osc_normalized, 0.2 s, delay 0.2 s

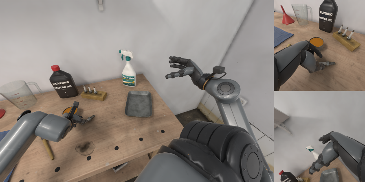R 291 -496 286, 92 36 -17, 39 -90 19, 96, tips 17 -13 122, 29 106 124, 6 107 125, -18 107 121. L 545 -126 41, 6 -58 -81, -94 -30 15, 12, tips 17 -27 124, 25 -66 125, 6 -44 75, -13 -40 67. Camera 107 -63 526, 51 -57 -65, -75 -67 0

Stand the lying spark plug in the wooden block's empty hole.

[0.000, 0.000, 0.000, 0.000, 0.000, 0.000, -1.00, 0.000, 0.000, 0.000, 0.000, 0.000, 0.000, 0.000, 0.000, 0.000, 0.000, 0.000, 0.000, 0.000, -0.012, -0.030, 0.000, 0.000, 0.000, 0.76, 0.000, 0.000, 0.000, 0.000, 0.000, 0.000, 0.000, 0.000, 0.000, 0.000, 0.000, 0.000]
